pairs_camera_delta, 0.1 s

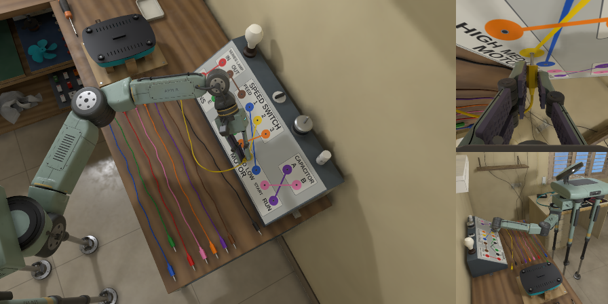R 51 10 990, 32 85 42, 90 -14 -42, 13. Base. Camera 1008, 10 -39 -91

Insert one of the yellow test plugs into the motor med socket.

position x=+1 y=-3 z=+1 rotation rx=+0.1 ry=+0.0 rz=-0.1 grip=-5 | base forward=+0 left=+0 turn_left=+0.0
